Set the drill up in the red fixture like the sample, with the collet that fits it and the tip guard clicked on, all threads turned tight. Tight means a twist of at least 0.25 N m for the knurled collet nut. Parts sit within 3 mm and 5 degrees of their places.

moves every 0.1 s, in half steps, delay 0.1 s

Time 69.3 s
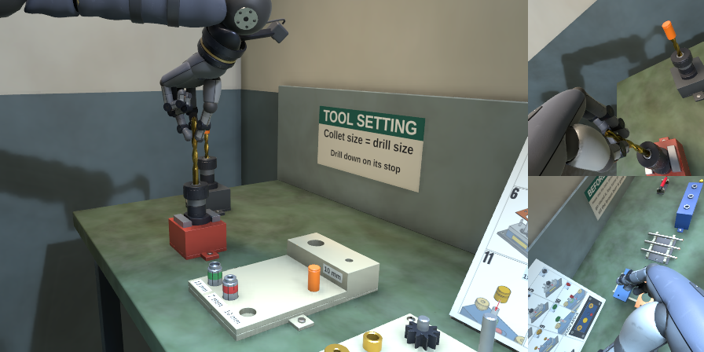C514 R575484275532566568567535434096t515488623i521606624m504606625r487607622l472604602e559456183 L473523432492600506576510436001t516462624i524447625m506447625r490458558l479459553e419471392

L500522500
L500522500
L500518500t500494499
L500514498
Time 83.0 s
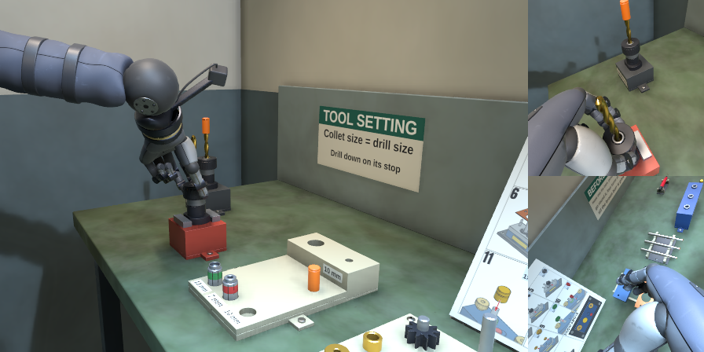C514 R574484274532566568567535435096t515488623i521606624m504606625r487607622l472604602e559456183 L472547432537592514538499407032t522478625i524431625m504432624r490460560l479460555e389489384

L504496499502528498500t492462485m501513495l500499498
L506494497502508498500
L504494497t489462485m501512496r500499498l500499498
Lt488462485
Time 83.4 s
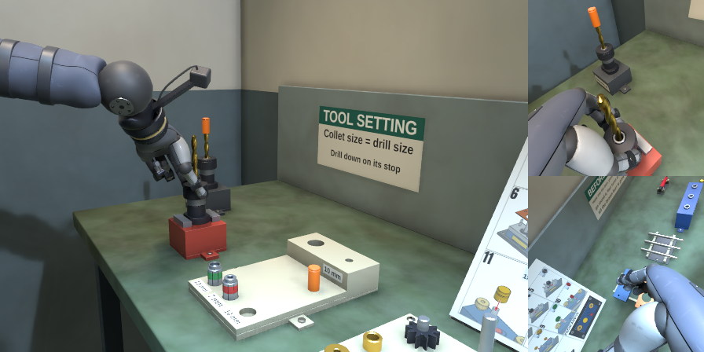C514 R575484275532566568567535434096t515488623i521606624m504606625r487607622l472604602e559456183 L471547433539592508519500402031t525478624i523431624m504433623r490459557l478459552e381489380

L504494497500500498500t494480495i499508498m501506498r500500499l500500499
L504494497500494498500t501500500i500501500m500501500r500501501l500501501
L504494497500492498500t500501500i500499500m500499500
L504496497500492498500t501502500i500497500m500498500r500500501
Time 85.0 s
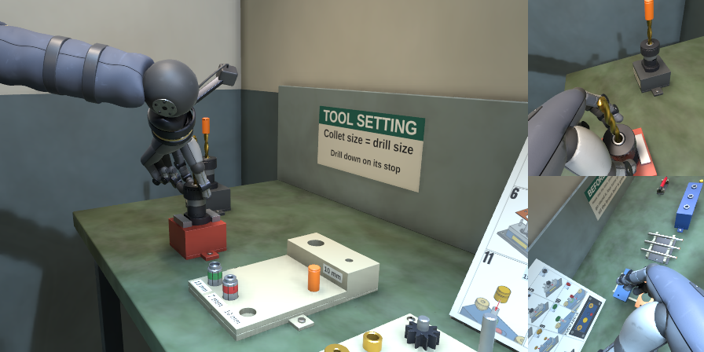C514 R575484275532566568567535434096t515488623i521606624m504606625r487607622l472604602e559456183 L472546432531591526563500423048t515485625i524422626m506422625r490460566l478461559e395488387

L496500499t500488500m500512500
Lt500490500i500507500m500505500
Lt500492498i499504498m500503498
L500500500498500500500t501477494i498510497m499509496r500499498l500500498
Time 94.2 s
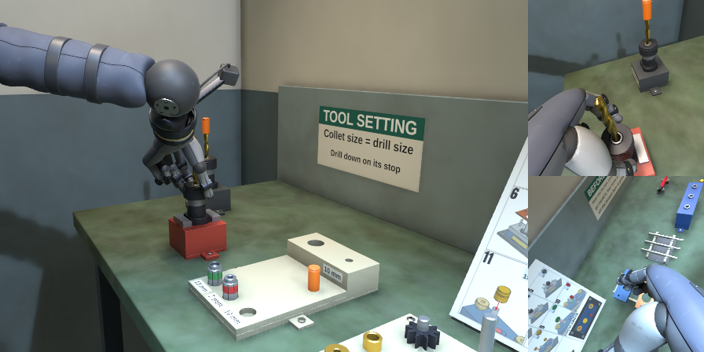C514 R575484275532566568567535434096t515488623i521606624m504606625r487607622l472604602e559456183 L473546432532591526563500422049t516486625i523422625m506421625r490460563l478460556e395488387

Lr500500502l500500502
Ll500500502
Lt500492500i500508500m500508500l500501502
Lt500488500i500512500m500512500
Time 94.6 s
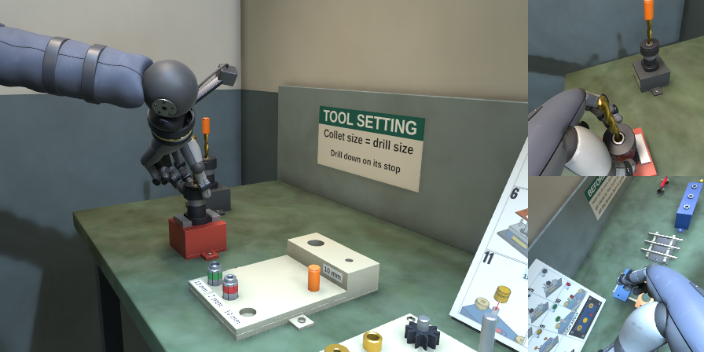C514 R575484275532566568567535434096t515488623i521606624m504606625r487607622l472604602e559456183 L472546432531591526563500422046t515484625i523423625m506423625r490460566l478461559e395488387

L498498500t500488500i500512500m500512500
Lt500501499i500509500m500502500
L498500500t501481495i499507498m499508497r500500499l501499499
Lt503462486i498514495m499516493r500500497l501499498
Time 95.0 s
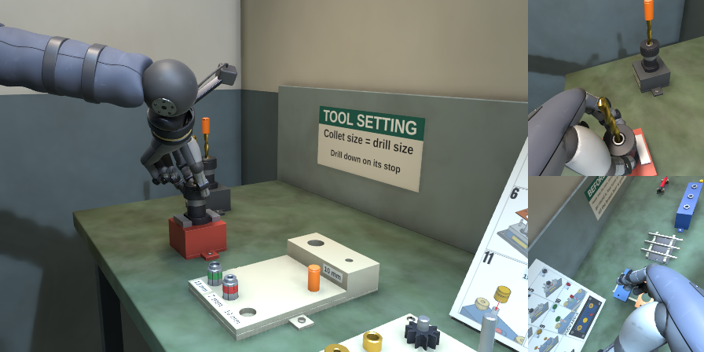C514 R574484275532566568567535434096t515488623i521606624m504606625r487607622l472604602e559456183 L472546432532591526563500422036t515482625i524431626m507429626r490460566l478461559e395488387

L501500496498474500500t504457483i498515494m499517492l501499497e531490512
L503500495498428500500t503463487i498514495m500515494r500500497
L504500497500442502500t504459484i497519494m500520492r500500497l500500498
L500500500500512502500t506456481i497522492m499523490r500500497l500500498
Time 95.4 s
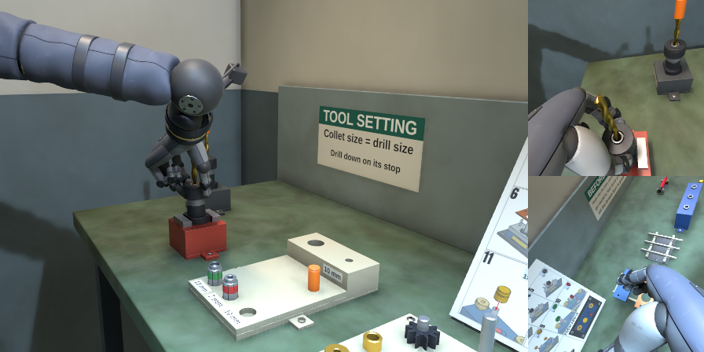C514 R575484275532566568567535434096t515488623i521606624m504606625r487607622l472604602e559455183 L472546432521592534585500447033t514477624i524430625m506428625r490460562l479460556e406487391

L493498503500568498500t507454479i497524492m499525489r500500497l500500498
L491498504500588498500t507453478m499526489r500500497l500499498
L493500505500590498500t506452477i496524492l500499498
L497498505500590500500m500523490r500499497l500499498e411516448
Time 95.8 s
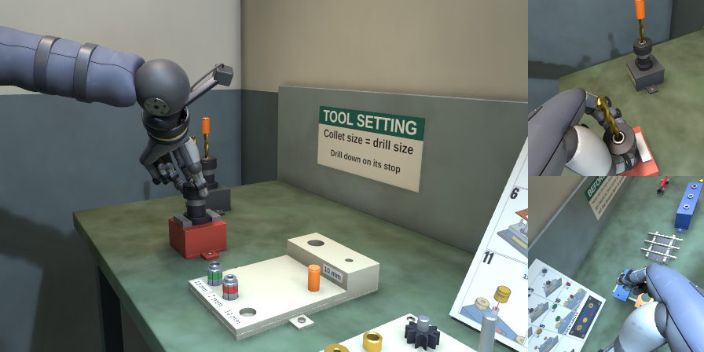C514 R574484275532566568567535434096t515488623i521606624m504606625r487607622l472604602e559455183 L472547432536592516543499410032t519479625i525432625m505431624r490460559l479459553e388488384

L498496502502570500500
L500496500502536498500t499451476m501521492l500499498
Lt495451476m500519492r499499499
hold
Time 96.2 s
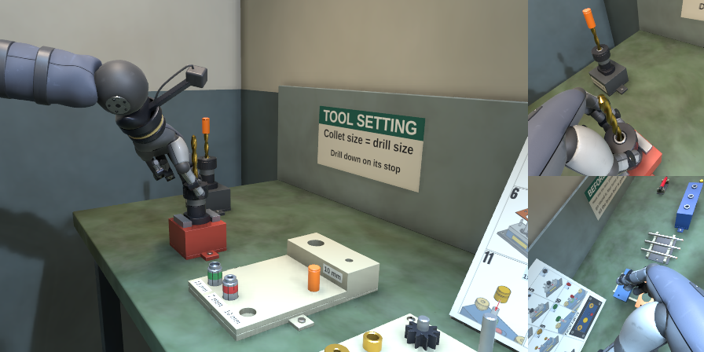C514 R574484275532566568567535434096t515488623i521606624m504606625r487607622l472604602e559456183 L471547433539592505514500401031t525478625i523431625m505433624r490459557l478459551e380490379

L504494497500504498500
Lt493451476r500498499
hold
L502496498500500498500t495473492i499512497m501510497r500499500
L504496497500494498500t501500500i500501500m500501500r500501500
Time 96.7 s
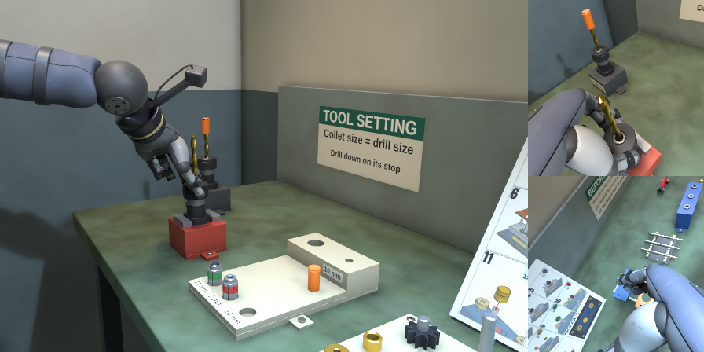C514 R574484275532566568567535434096t515488623i521606624m504606625r487607622l472604602e559456183 L472547433540592505513500401031t523478625i523431625m504433624r490457556l478458551e380490379

L504496497500492498500t501501500i500498500m500499500
L504496497498490500500t501502500i500497500m500497500r500501500
L502498498498490500500t500502499i500496500m500497500
L500500498500490500500t498508499i500492500m501492500r500501502l500501501
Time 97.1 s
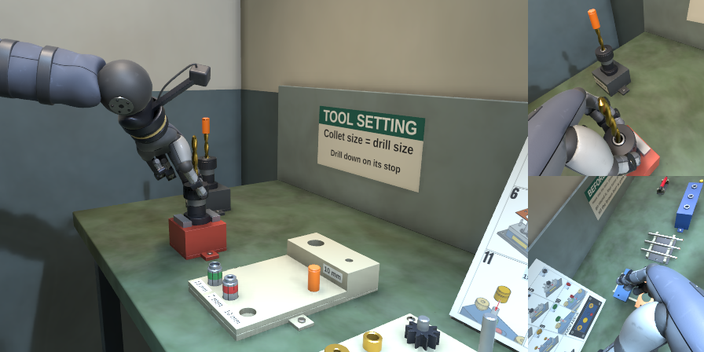C514 R574484275532566568567535434096t515488623i521606624m504606625r487607622l472604602e559456183 L472546433540591508520500402036t524481625i523429625m504430624r490458556l478458551e382490380

L498502498500478500500t495507499m502488500r500502506l500501503
L500502498498460500500t494504500m502491501r500500505l501502506
L501502496500448500500t494500500m501498501r500501503
L503502495500444502500t496498500r500500502l500501502
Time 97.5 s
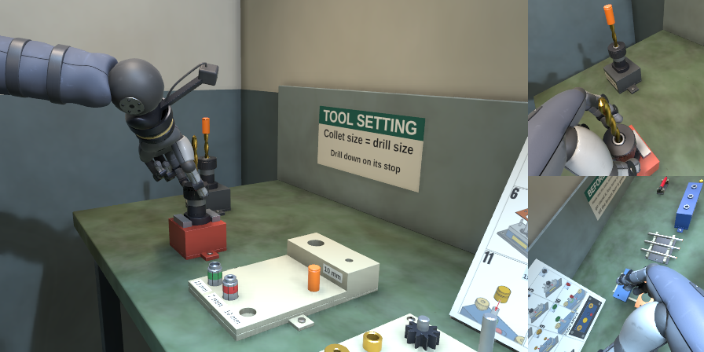C514 R574484274532566568567535434096t515488623i521606624m504606625r487607622l472604602e559456183 L472546432538591514537499407052t520487624i523422625m505419624r490459561l478460554e386489383

L504500497500456502500r500500502l500500502
Lm501501500r500500502
L498500500500494500500r500500502
Lr500500502l500500502
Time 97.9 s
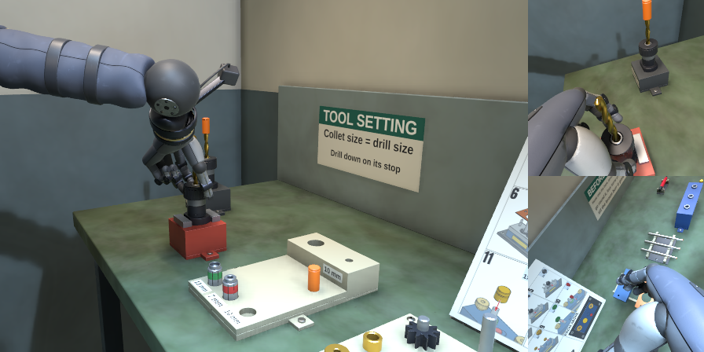C514 R575484275532566568567535434096t515488623i521606624m504606625r487607622l472604602e559456183 L473546432531591526563500422049t516486624i523421625m506421625r490459563l478460557e395489387

Lr500500502
L500500500t499492500i500508500m500508500r500500502
L500500498t499488500i500512500m500512500
L498500498t499489500i500511500m500512500
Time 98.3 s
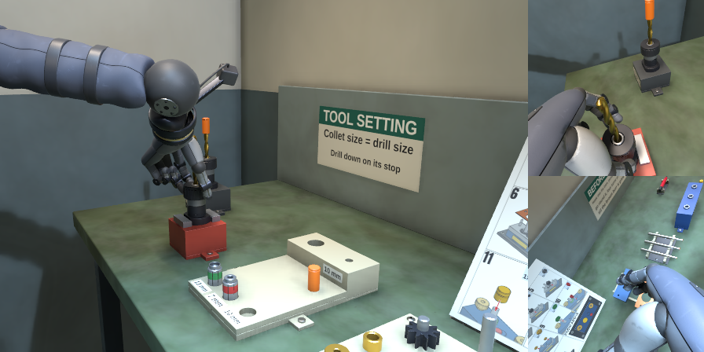C514 R575484275532566568567535434096t515488623i521606624m504606625r487607622l472604602e559456183 L472546432531591526564500423042t515482624i523425625m507425625r490460566l478461559e395489387

Lt500498500i500499500m500500499
Lt501484496i499504498m499505497r500500498l501500499
Lt502469490i499511496m499511494r500500497l501500497
L500500500500478500500t503464487i498515496m499515494
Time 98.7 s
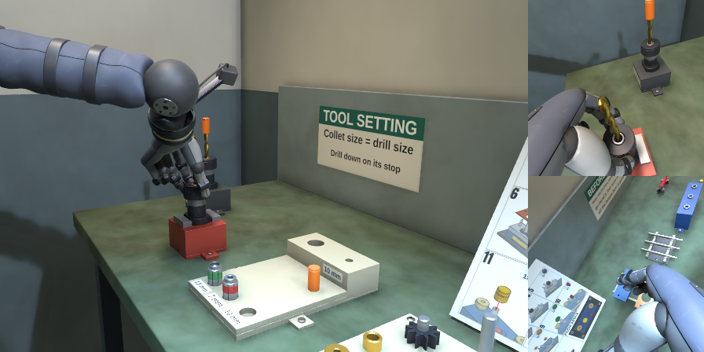C514 R575484274532566568567535434096t515488623i521606624m504606625r487607622l472604602e559456183 L472546432531591526564500423036t516479624i523429625m506428625r490460565l479460559e395489387

L502500498500440500500i498516496r500500497
L502500498500462500500t503464487i498519495m500519494r500500497l501500498
L498500502498538502500l501499498
L491500506498594500500t503468489i499517495m500518494r500500497l500499498
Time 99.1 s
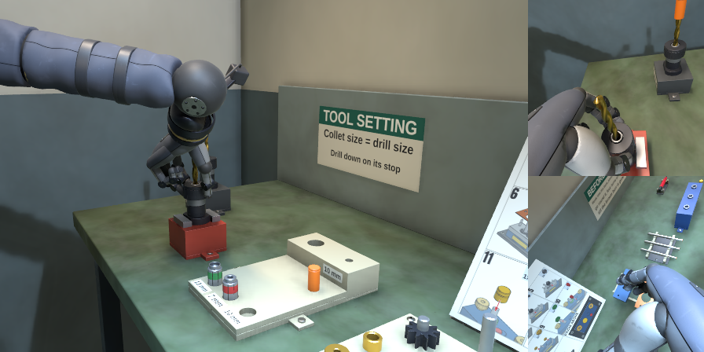C514 R575484275532566568567535434096t515488623i521606624m504606625r487607622l472604602e559456183 L473546432525592531578500437033t515477624i523429625m506428625r490460561l479460556e399490389

L491500506500614498500t503465487i498518495m499519493l500500498
L495498505502590498500t502463486m499518494r500499497l500500498
L501498504504546497500t498462486m499515495l500500498
L504498501502516498500t494462486r500499498l500499498
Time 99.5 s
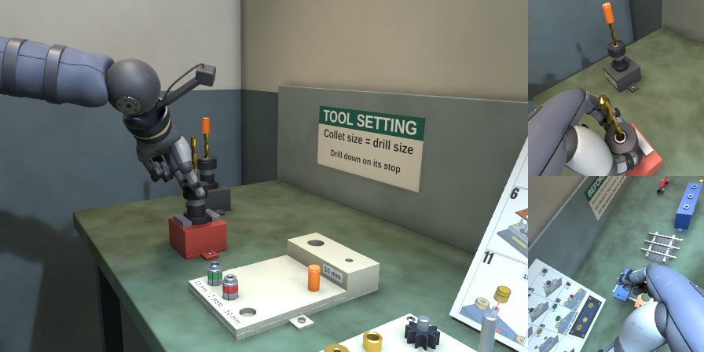C514 R574483275532566568567535435096t515488623i521606624m504606625r487607622l472604602e559456183 L471547432539592509526499403033t522479624i524430625m505432624r490460559l479460553e383489381

hold
Lt492462485m502513496r499499499
L504498499500502498500t495480495i499509498m501507498
L506498499500496500500t501500500i500501500m500501500r500500501l500500501
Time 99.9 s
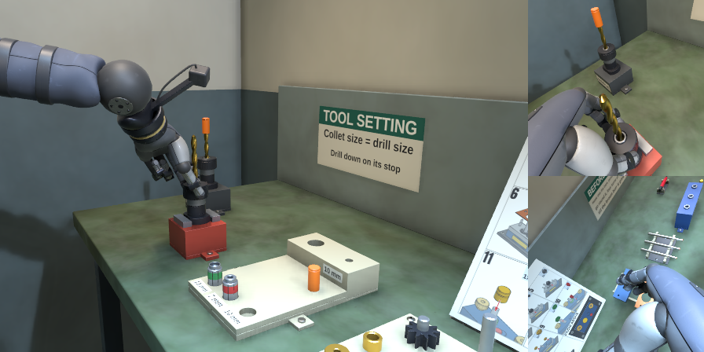C514 R575484274532566568567535434096t515488623i521606624m504606625r487607622l472604602e559456183 L471547433539592508521500402032t523479624i523430625m504432624r490459557l479459552e381489380

L508498499500492500500t500501500i500499500m499499500
L506498499500492498500t500502500i500497500m500497500
L506498497500492498500t500502499i500496500m500496500
L502498498500490500500t498507499i500492500m501492500r500501502l500501501
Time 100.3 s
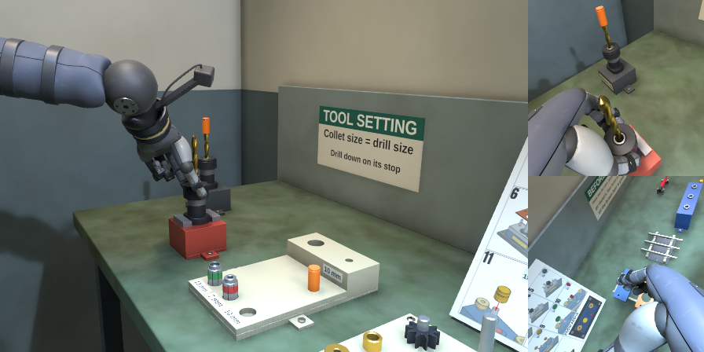C514 R574484275532566568567535434096t515488623i521606624m504606625r487607622l472604602e559456183 L472546433539592511526500404037t523482625i523429625m504430624r490459558l478459552e383489381

L502500498500470500500t495506500i500495500m502490501l501502503
L503500495500436500500t494503500i500496500m502493501l500501502
Re500500500 L505500495500436500500t495499500m501498501r500500502l500500502e570496536
L504500497500466502500t497498500l500500502
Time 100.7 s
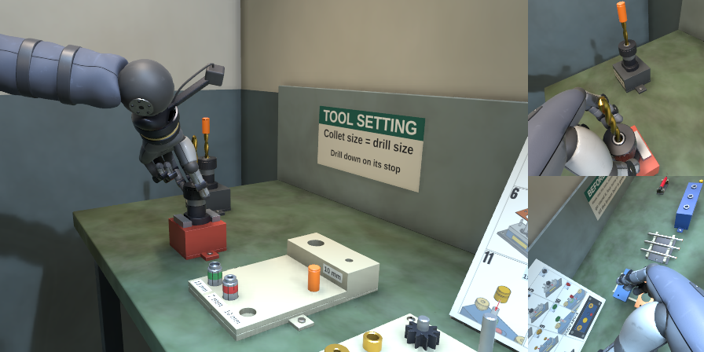C514 R574484274532566568567535434096t515488623i521606624m504606625r487607622l472604602e559456183 L472546432535591520550500414051t519487624i523422625m506420625r490460560l479461555e390490385

Lr500500502
Lt499499500r500500502l500500502
Lr500500502
Lm501500500r500500502l500500502
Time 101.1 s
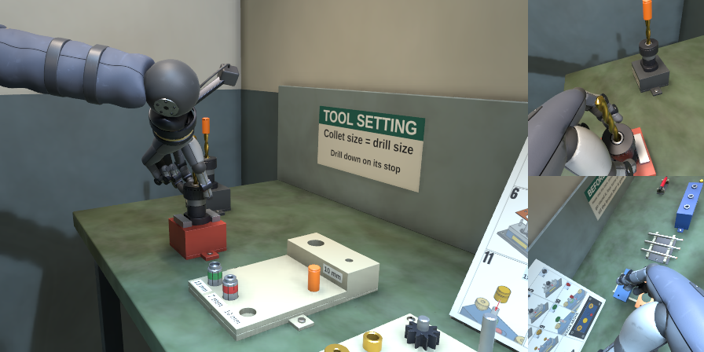C514 R575484274532566568567535434096t515488623i521606624m504606625r487607622l472604602e559456183 L472546432531592525563500422049t516485624i523421625m506421625r490460562l478460557e395489387

Lt499496500i500504500m501504500r500500503l501501502
L500500500t499488500i500511500m500511500
Li500512500m500512500
L496500499t500499500i500501500m500501500
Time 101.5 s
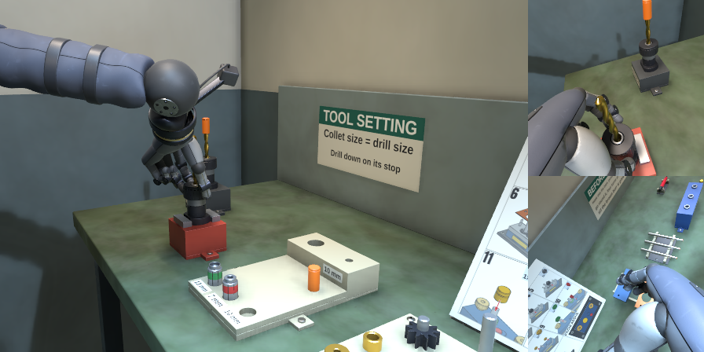C514 R575484275532566568567535434096t515488623i521606624m504606625r487607622l472604602e559456183 L472546432531592525563500422041t515481624i523426625m506425625r490460565l479461559e395489387

Lt501491498i500500499m500501498r500500499
Lt502475493i499507498m499507496r500500497l500499498
L500500500500496500500t503463487i498515496m499515494l501500497
L500498500500470500500t502466488i498516496r500500497l501500497
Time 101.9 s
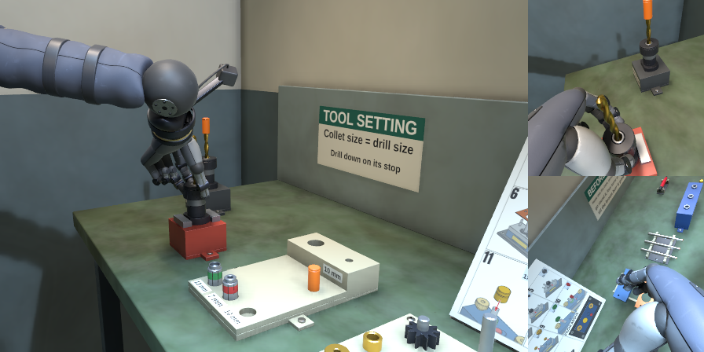C514 R575484275532566568567535434096t515488623i521606624m504606625r487607622l472604602e559456183 L472546432531592525563500422036t516479624i524428625m506428624r490460565l479461559e395489387

L500498498500456500500t502465487i498519495m500519494r500500497l501499498
L500500500500504500500l500500498
L495500505500566500500t504465487r499500497l500500498
L491500506500598498500l500500498
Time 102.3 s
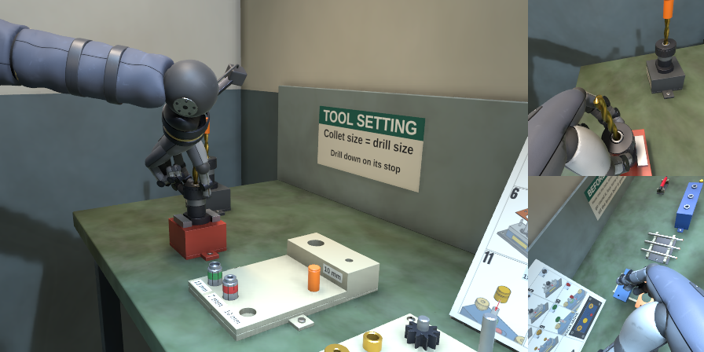C514 R575484275532566568567535434096t515488623i521606624m504606625r487607622l472604602e559456183 L473546432528592529572500430033t514477624i524429625m506428624r491460561l479460555e399489389

L493500505500598498500m499517494r500499497l500499498
L499498504502562498500t498462486l500499498
L504498501502524498500t496462485m500513495r500499498l500499498
hold
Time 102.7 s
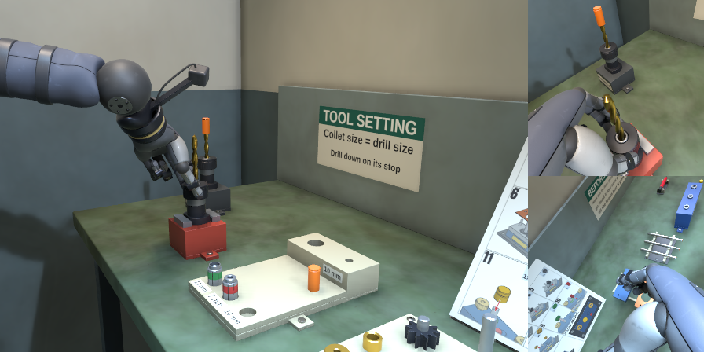C514 R574483275532566568567535435096t515488623i521606624m504606625r487607622l472604602e559456183 L471547432540591508520500402033t522479625i523430625m505432624r490459558l479460553e381490380

Lt493462485r499499499l500499499
Lt496471491i499514497m501509497r500499499
L506498499500498500500t498490498i500505499m500503499r500499500
L508498500500494500500t501501500i500499500m500499500r500501501l500501501
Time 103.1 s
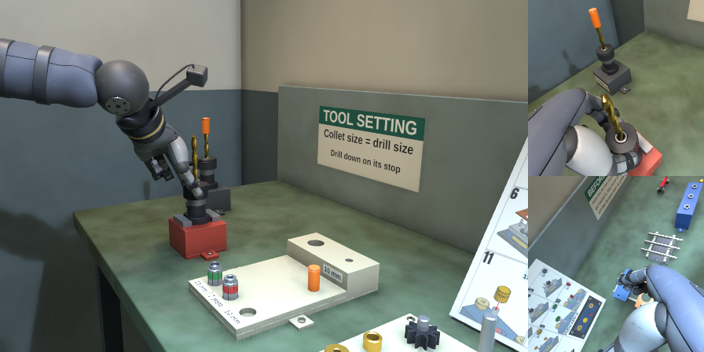C514 R574484275532566568567535434096t515488623i521606624m504606625r487607622l472604602e559456183 L471546432540591507518500402033t521479624i523429625m505432624r490458557l478459551e380490379

L508498500498492500500t500502500i500498500m500498500
L506498499498492498500t501503500i500497500m500497500
L502500498500490498500t501503500i500496500m500496500
L502500498500486500500t497507500i500494500m501492501r500500502l501500502
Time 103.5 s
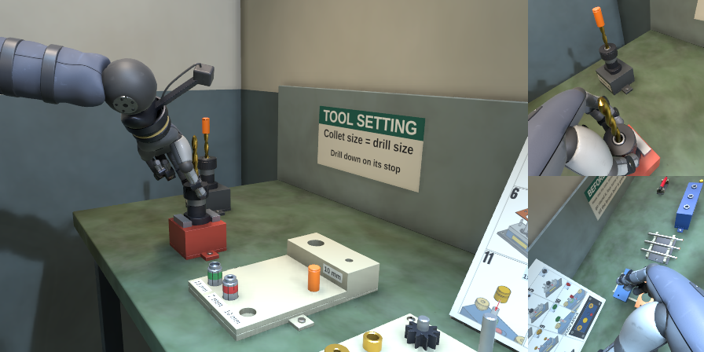C514 R575484275532566568567535434096t515488623i521606624m504606625r487607622l472604602e559456183 L472546432539592509524500403039t521482625i523427625m505429624r490459557l478460552e383489381

L502500498500472502500t495504500i500496500m501491501r500501506
L502500498500458500500t495502500i501498500m501495501l501501505
L502500498500450500500t496499499i501499500m501499500
L502500498500452502500r500500502l500500503
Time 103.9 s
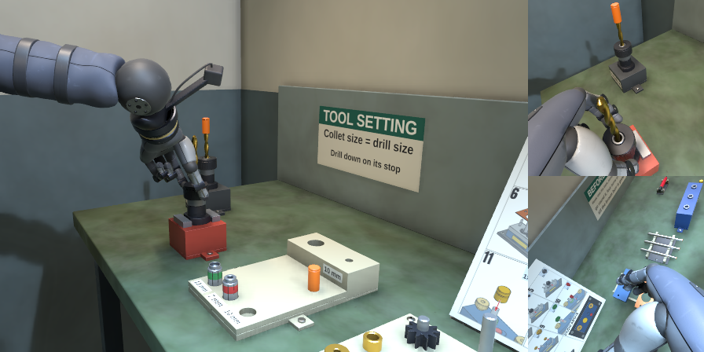C514 R575484274532566568567535434096t515488623i521606624m504606625r487607622l472604602e559456183 L472546432536591519548499412050t517487625i523422625m506420625r490460563l479460556e391490385

L502500498500470502500t499499500r500500502l500500502
Lr500500502l500500502
L498500500500498500500
hold
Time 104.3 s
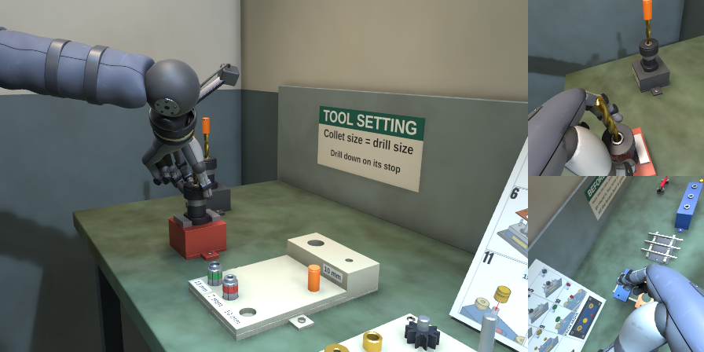C514 R575484275532566568567535434096t515488623i521606624m504606625r487607622l472604602e559456183 L472546432531592525563500422049t516486624i524421625m506421625r490460565l479461559e395490387

hold
Lt499496500i500504500m500504500
L500500498t499488500i500512500m500511500
Lm500511500
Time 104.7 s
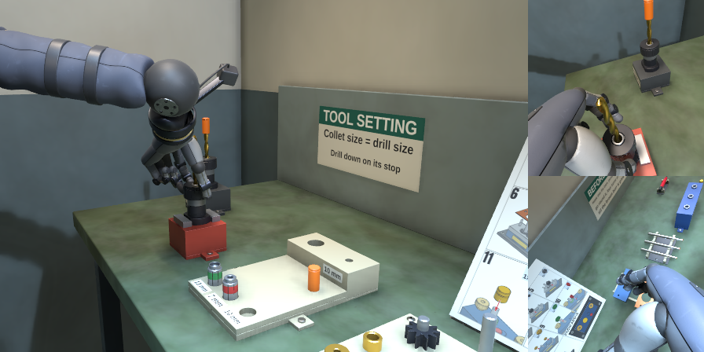C514 R575484275532566568567535434096t515488623i521606624m504606625r487607622l472604602e559456183 L472546432531592525563500423048t515485625i524422625m506422625r490460566l479461559e395490387

Lt500499499i500501500m500501500
Lt501491498i499500500m500501499r500499499l500500499
L500500500500492500500t502476493i498507498m500507497r500500498l500500497
Re500500500 L502500500500456500500t503463487i498515495m499515494r500500497l501500497e550490519
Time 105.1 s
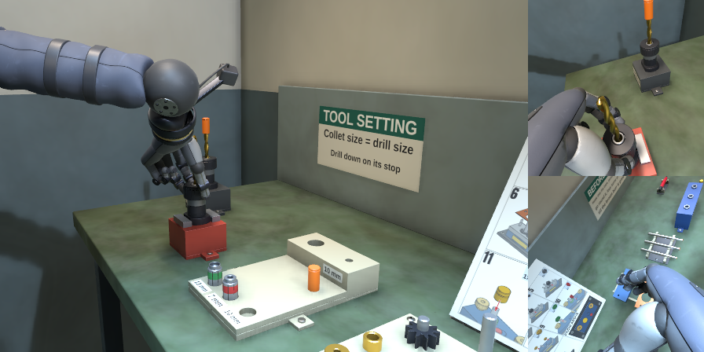C514 R575484275532566568567535434096t515488623i521606624m504606625r487607622l472604602e559456183 L472546432531592525563500423037t515480624i524428625m506427625r490460565l478461559e395490387

L502500498500432500500t503466488i498516495r500500497
L500498500500476500500t504464487i498519495m499519493r500500497l501499498
L496500503500540500500r500500497l500499498
L493498503500574498500l500500498
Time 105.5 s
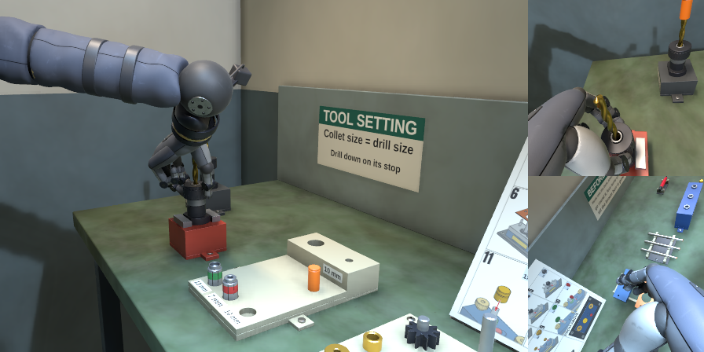C514 R575484275532566568567535434096t515488623i521606624m504606625r487607622l472604602e559456183 L473547432523592533582500442033t514477624i523429625m506428624r490460562l479460556e404489391

L493498503500580498500m500518494r500500497l500500498
L497500505500582500500
L499498504502576500500t501462486i499517495m500515495r500499497l500499498
L500496502502548498500
